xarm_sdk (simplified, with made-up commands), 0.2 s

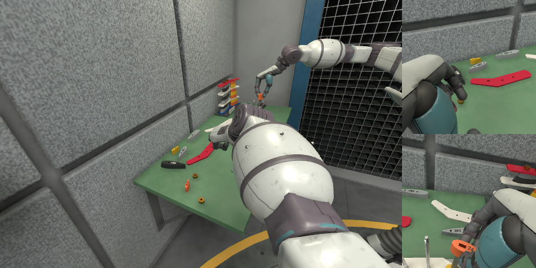R 560 -582 1076, 11 27 -96, 82 -56 -7, 10, tips 22 41 153, 33 73 155, 8 71 154. L 676 -49 1026, -12 -43 -89, -97 25 0, 35, tips 23 -20 140, 24 -96 141, 8 -55 92. Base. Camera 587 525 1422, 28 -83 -49, -96 -28 -8
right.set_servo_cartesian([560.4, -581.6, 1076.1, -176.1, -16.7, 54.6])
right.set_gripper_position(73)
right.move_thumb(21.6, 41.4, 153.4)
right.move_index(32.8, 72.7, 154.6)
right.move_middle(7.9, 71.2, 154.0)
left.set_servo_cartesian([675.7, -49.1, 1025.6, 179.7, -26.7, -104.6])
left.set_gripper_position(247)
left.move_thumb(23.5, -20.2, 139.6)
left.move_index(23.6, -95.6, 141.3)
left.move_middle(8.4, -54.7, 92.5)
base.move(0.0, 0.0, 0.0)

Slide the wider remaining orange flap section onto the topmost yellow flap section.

right.set_servo_cartesian([560.5, -581.6, 1071.8, -176.1, -16.7, 54.6])
right.set_gripper_position(1)
right.move_thumb(23.8, 65.8, 145.2)
right.move_index(30.6, 57.5, 148.7)
right.move_middle(7.4, 59.5, 148.1)
left.set_servo_cartesian([675.8, -49.0, 1025.8, 179.7, -26.7, -104.6])
left.move_thumb(23.4, -20.1, 139.6)
left.move_middle(8.1, -54.9, 92.1)
base.move(-0.1, -0.1, 0.0)
